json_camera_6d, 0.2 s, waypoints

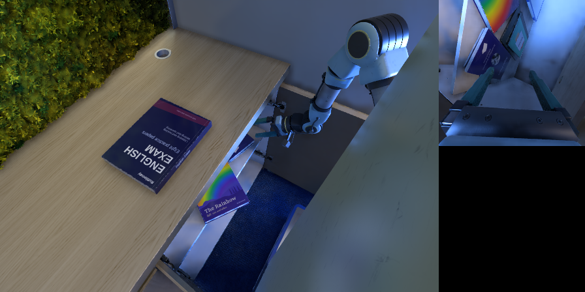R 142 -69 1047, -80 8 60, -55 -50 -66, 80. Camera 1028, -5 -55 -83
{"arm": {"position": [0.142, -0.069, 1.047], "rotation": [-0.250, 0.860, -0.446, -0.551, -0.505, -0.664], "gripper": 0.080}}

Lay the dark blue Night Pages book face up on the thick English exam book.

{"arm": {"position": [0.084, -0.078, 1.114], "rotation": [-0.315, 0.833, -0.454, -0.496, -0.552, -0.670], "gripper": 0.080}}
